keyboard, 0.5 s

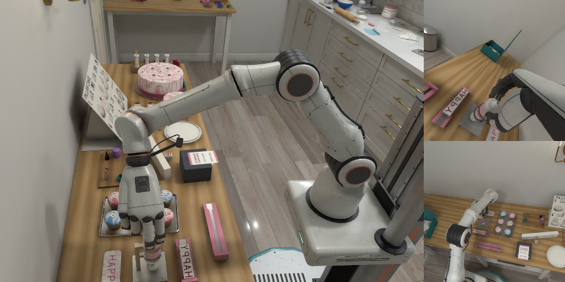R -101 754 575, 0 100 0, 24 0 -97, 39, tips 21 36 176, 33 96 178, 9 98 178, -14 57 91, -30 56 82. Base. Camera 1734, 5 60 80, 100 -8 0

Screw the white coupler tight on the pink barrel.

> a1 s1 e29 x16 thumb 0 1 0 index 0 -2 0 middle 0 -1 0 ring 0 1 -6 little 0 1 -5
